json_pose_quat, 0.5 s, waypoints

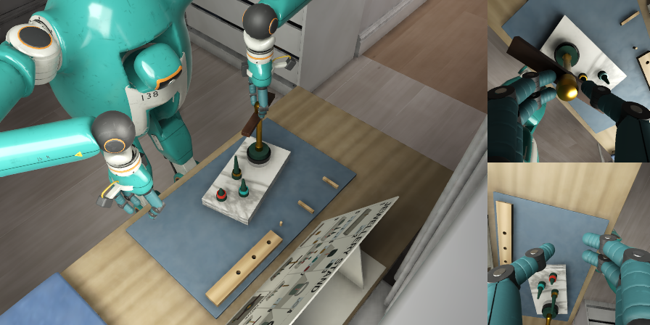R 403 -273 223, 0 0 -100, -96 -28 0, 32, tips 0 -25 145, 12 24 147, -12 24 146. L 393 110 243, 2 -1 -100, 79 -62 2, 29, tips 0 24 145, 12 -23 147, -12 -23 147. Base. Camera 915 -479 980, -45 45 -77, 73 69 -2
{"right": {"position": [0.403, -0.273, 0.223], "rotation": [0.000, 0.801, -0.599, 0.001], "gripper": 0.032, "thumb": [0.000, -0.025, 0.145], "index": [0.012, 0.024, 0.147], "middle": [-0.012, 0.024, 0.146]}, "left": {"position": [0.393, 0.110, 0.243], "rotation": [0.007, 0.900, 0.436, 0.005], "gripper": 0.029, "thumb": [0.000, 0.024, 0.145], "index": [0.012, -0.023, 0.147], "middle": [-0.012, -0.023, 0.147]}, "base": [0.000, 0.000, 0.000]}

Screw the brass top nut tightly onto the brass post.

{"right": {"position": [0.404, -0.272, 0.224], "index": [0.012, 0.024, 0.146]}, "left": {"position": [0.394, 0.112, 0.244], "rotation": [0.005, 0.513, 0.859, 0.006], "thumb": [0.000, 0.024, 0.146], "middle": [-0.012, -0.022, 0.146]}}
